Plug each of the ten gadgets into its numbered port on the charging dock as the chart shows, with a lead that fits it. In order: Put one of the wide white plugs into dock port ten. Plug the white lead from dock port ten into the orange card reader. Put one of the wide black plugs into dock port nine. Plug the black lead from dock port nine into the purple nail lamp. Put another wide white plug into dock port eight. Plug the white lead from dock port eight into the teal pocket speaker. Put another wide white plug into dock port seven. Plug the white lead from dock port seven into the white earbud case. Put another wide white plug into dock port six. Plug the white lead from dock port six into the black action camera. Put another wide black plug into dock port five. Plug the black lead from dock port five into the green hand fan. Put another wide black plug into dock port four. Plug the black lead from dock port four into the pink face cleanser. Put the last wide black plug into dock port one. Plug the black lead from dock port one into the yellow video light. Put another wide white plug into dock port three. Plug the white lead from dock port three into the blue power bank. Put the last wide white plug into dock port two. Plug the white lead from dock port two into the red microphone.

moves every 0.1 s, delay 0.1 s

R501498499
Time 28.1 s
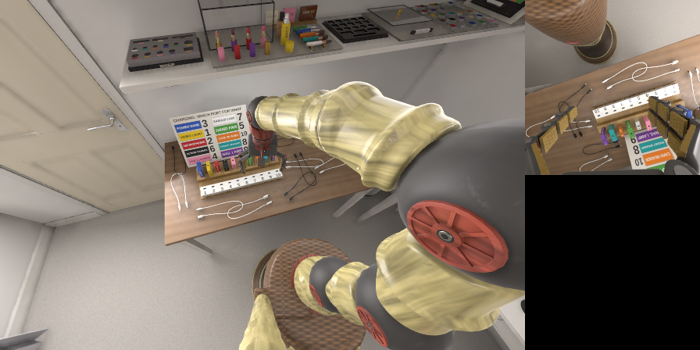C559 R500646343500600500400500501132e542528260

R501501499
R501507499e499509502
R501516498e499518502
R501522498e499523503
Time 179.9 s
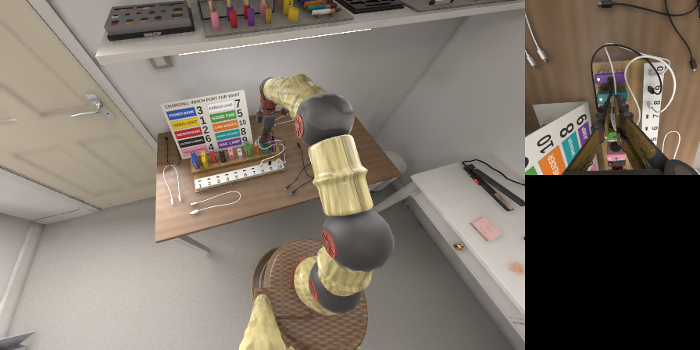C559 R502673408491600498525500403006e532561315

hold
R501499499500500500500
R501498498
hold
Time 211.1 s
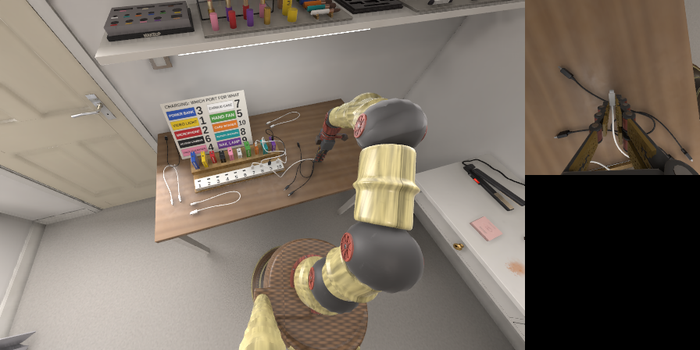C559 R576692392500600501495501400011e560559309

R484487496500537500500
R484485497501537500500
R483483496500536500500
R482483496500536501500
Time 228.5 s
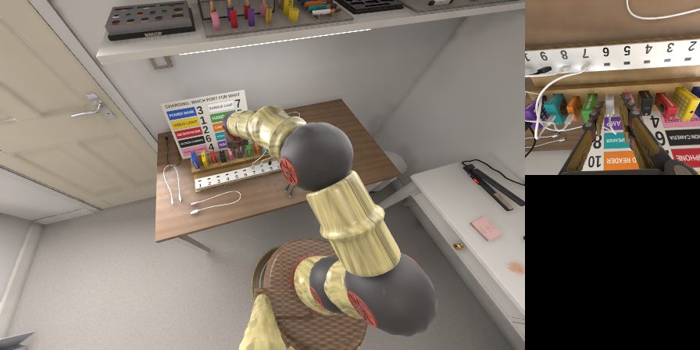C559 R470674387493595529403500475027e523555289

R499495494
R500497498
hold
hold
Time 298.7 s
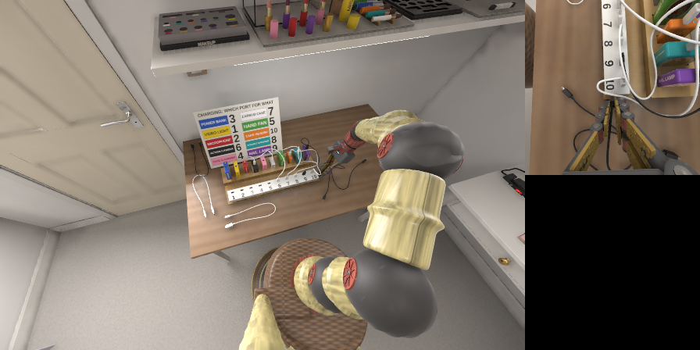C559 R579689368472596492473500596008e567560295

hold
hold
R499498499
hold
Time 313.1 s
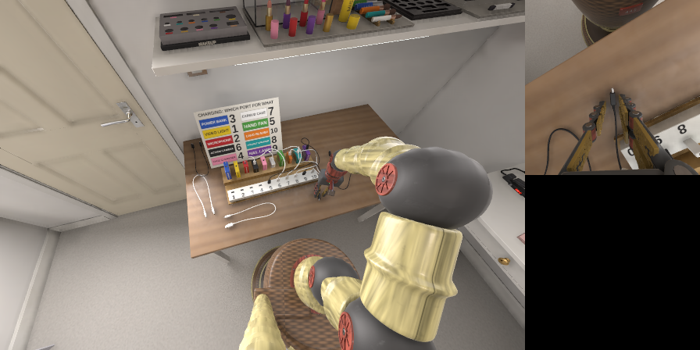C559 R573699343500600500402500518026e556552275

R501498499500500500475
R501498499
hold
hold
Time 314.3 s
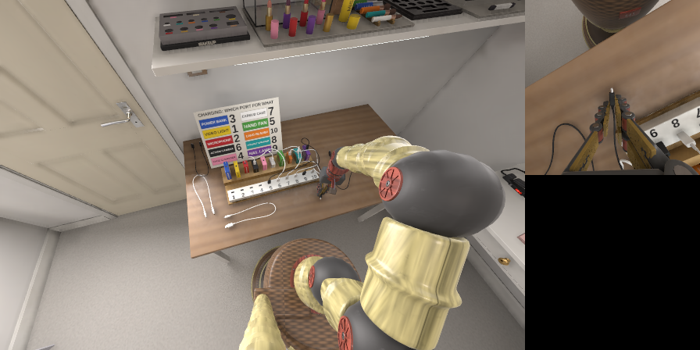C559 R574693343500600500402500518009e555550272

R502461503505510498500
R503466507508516497500
R504474510512520496500
R505481513513522494500
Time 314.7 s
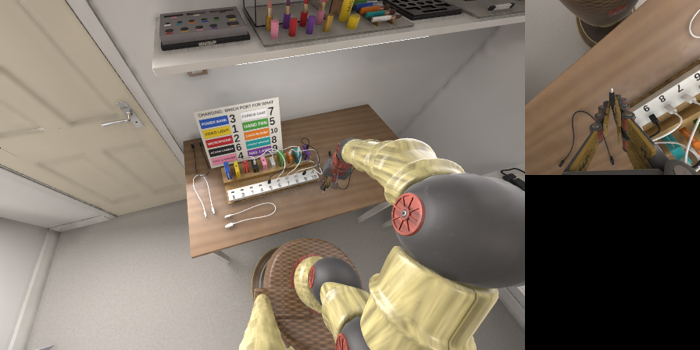C559 R574678346504599510407500536009e552545261

R506484516513524493500
R508487520512524491500
R509488522512524490500
R509489523511523490500
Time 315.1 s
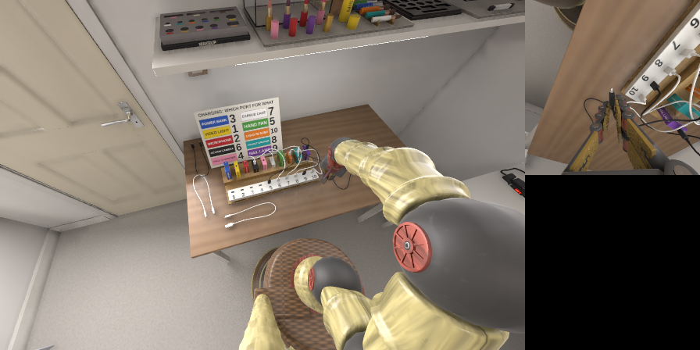C559 R577673353521595523424501565009e549545254

R509489525511523489500
R509494525510523487500
R508501523508523487500
R505514518507521488500
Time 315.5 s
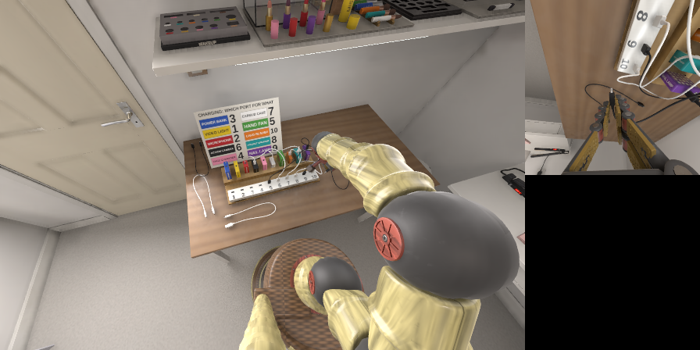C559 R581670364545586525451501587009e549551258

R502525513505518489500
R500532506503512492500
R499532502502506495500
R499528498
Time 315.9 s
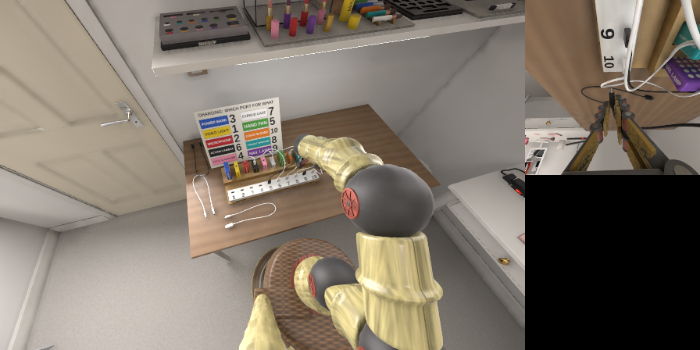C559 R581680368561578517472501596009e546561273

R499521498
R499513498
R500508498
hold
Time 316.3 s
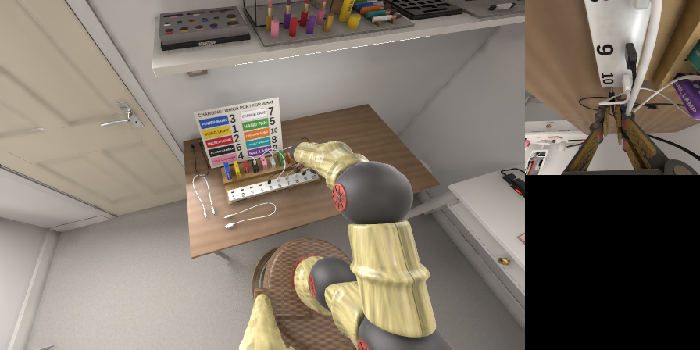C559 R580689368562577517473500596009e545566279

R501500499
hold
hold
R499499499500501500509
R497499498
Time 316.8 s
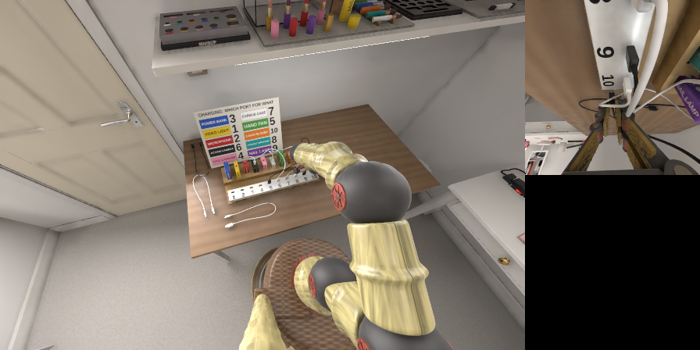C559 R580690368562577517473500596009e545566279

R495499498
R494498498500500502500
R495497498498500507500
R498497498497500512500
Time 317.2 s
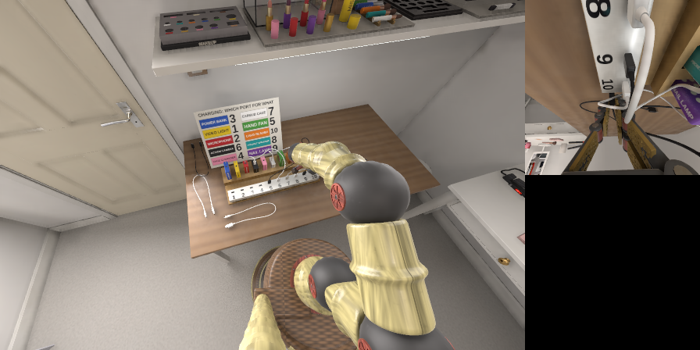C559 R578689368560578517474500596010e545566279

R500497499496500515500
R501497499495500517500
R501496499495500518500
R502497499495500518500
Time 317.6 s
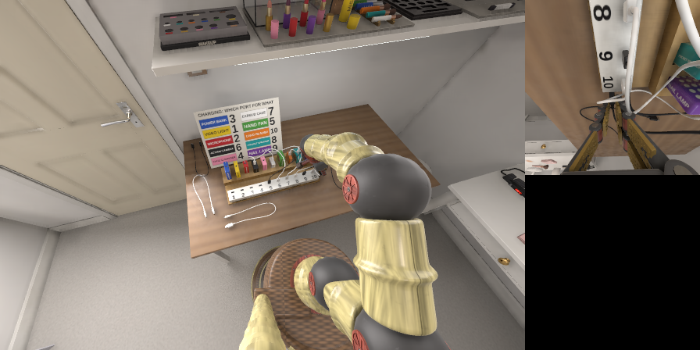C559 R578689368542590511473500596011e548561279

R502497499495500518500
R501497499495501518500
R501497499495501518500
R501497499495500518500
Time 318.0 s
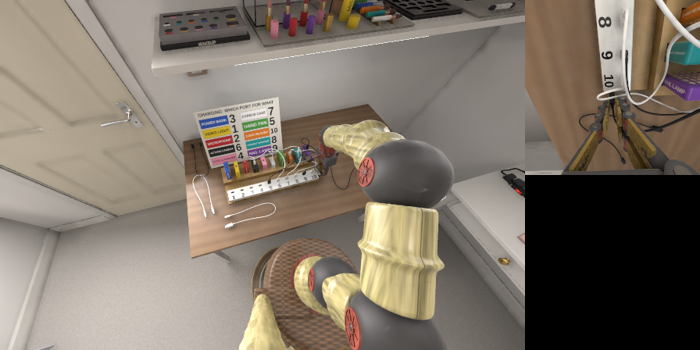C559 R578688368517598505474500596011e553557282

R500498499495500518500
R500498499495500518500
R500498499495500518500
R500498499495500518500
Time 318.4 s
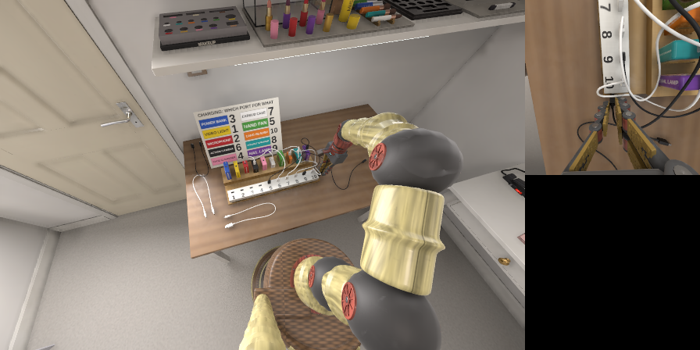C559 R578688368491600497473500596011e559557288

R499499499496500515500
R499499499497500511500
hold
R499498498
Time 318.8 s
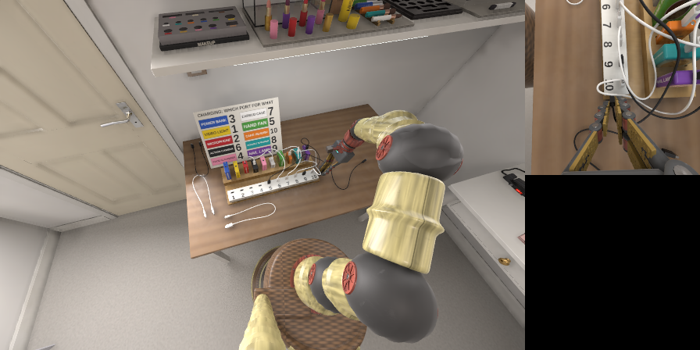C559 R578688368472596492473500596011e566560293

hold
R499498498500500500490
hold
hold
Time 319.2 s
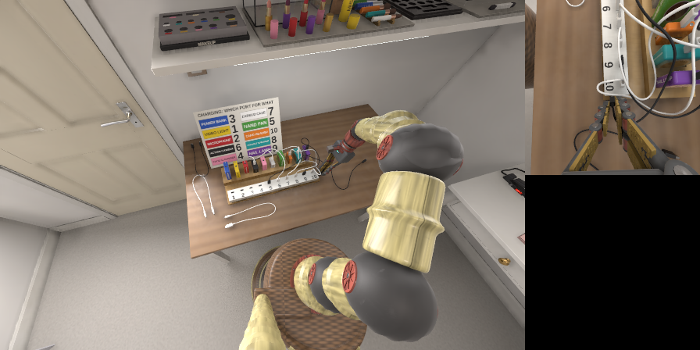C559 R579688368472596492473500596010e567560294

hold
hold
hold
R501498499
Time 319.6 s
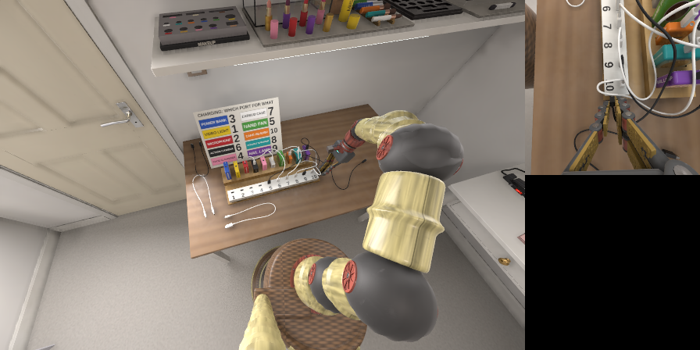C559 R579688368472596492473500596010e567560294

R503496500
R506493502
R508489502
R507488501
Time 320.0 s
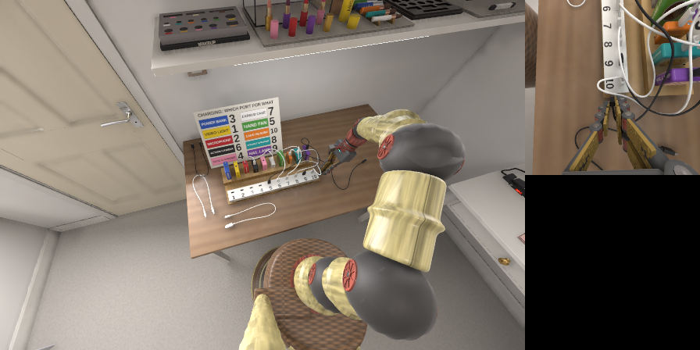C559 R580686368472596492473500596009e567560294

R504489500
R501492500
hold
hold
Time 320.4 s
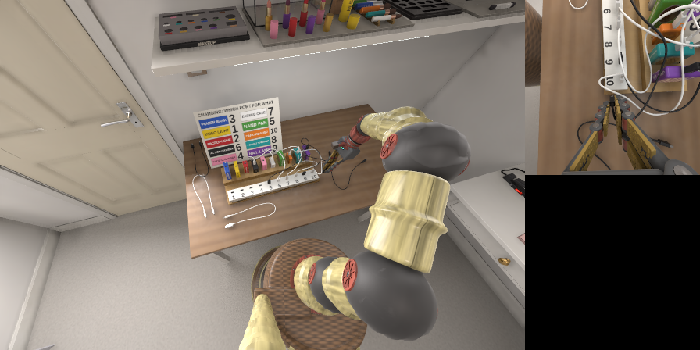C559 R582683369472596492473500596009e568559293

hold
hold
R500491499
R499482499
R497468500500497499500
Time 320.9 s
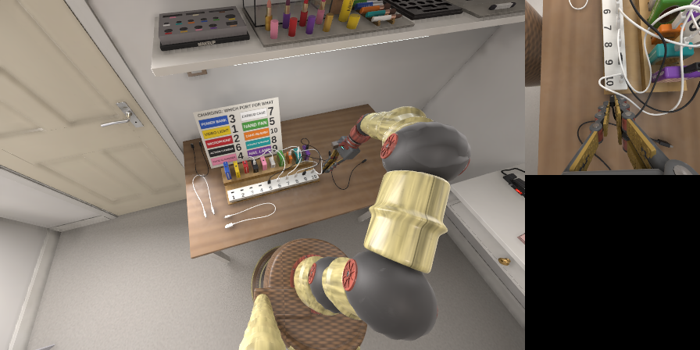C559 R582682369472596492473500596009e567558293

R493457501500493498500
R487452502501488496500
R482453503502483495500
R477458505504479493500
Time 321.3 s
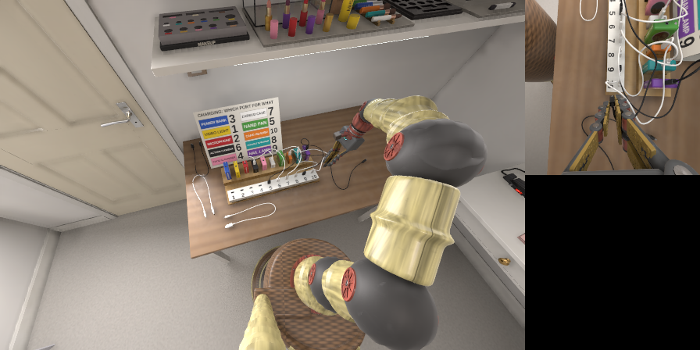C559 R579666370476597491464500593009e563552288

R474463506505477492500
R469468507506476492500
R467471508506475493500
R464475508507475494500
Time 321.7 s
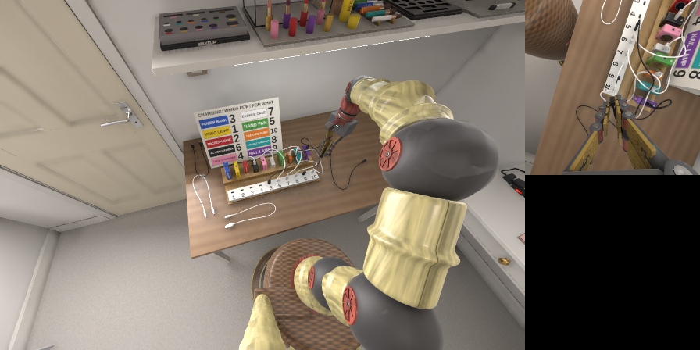C559 R568651372491599492436500577009e555546281

R463479509507474495500
R461484509507473497500
R460488509507473498500
R460495510507473498500
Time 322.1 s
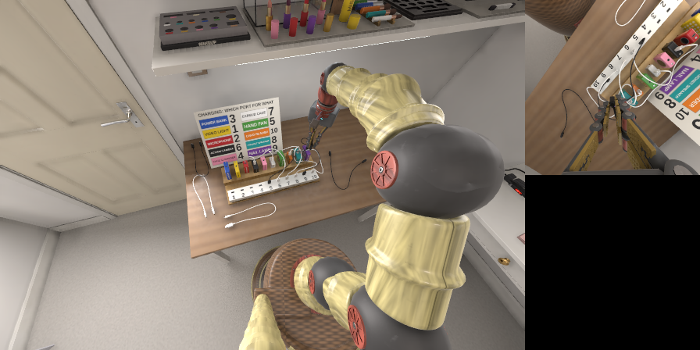C559 R553642377501600501412500547009e549543275

R462502510508472499500
R464511510508473500500
R467518509508474501500
R473524508507477501500
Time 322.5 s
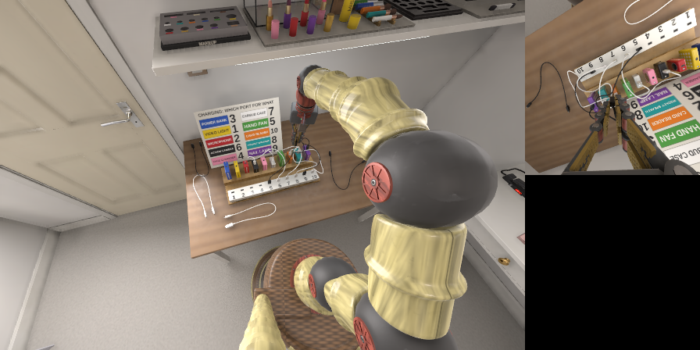C559 R536643381501599512400500508009e546543273

R479527507506481502500
R485524506505486502500
R491521504503491502500
R496515502501495501500
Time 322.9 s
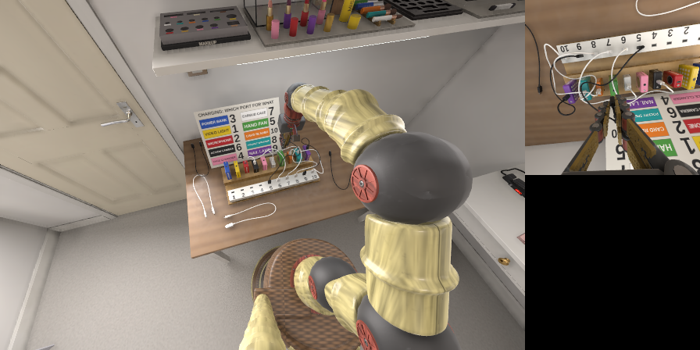C559 R526654385496598520402500479009e544546275

R499512502
R499506502
R500502500
R501499499501500500500
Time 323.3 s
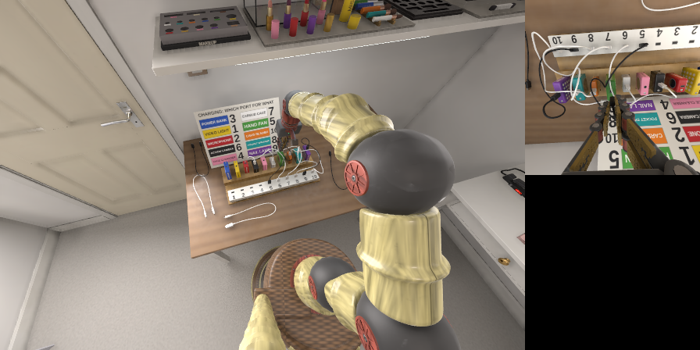C559 R524659386494598520403500475009e543548278

hold
hold
hold
hold
hold
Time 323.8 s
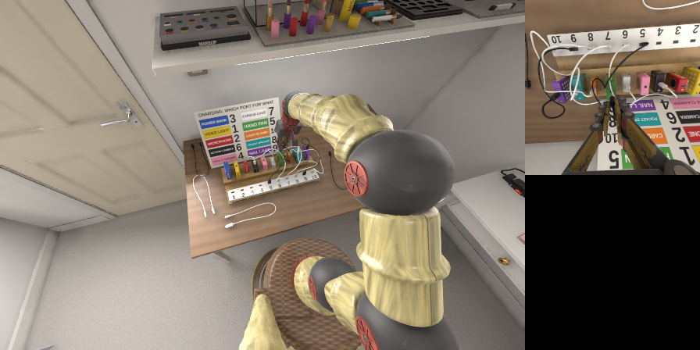C559 R524660386495598521403500475009e543548278

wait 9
R505499501498500500500
R508501502496500499500
R508506502496500499500
R506509501498500499500
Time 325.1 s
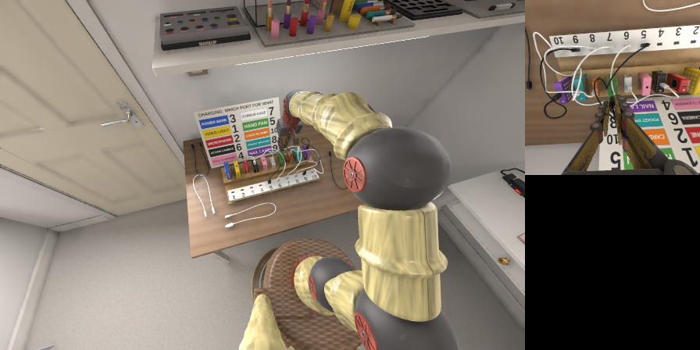C559 R525660387495598518403500475009e543548280

R504510500
R502508499500500500500
R501505498
R500501498
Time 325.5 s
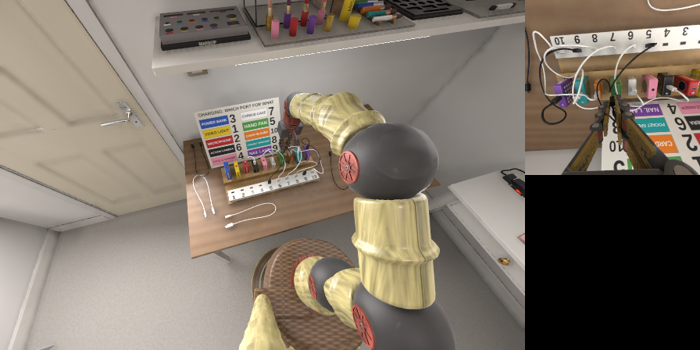C559 R527665387496599516403500475009e543550283

R498498498
R497499497
R497499496
R497499496
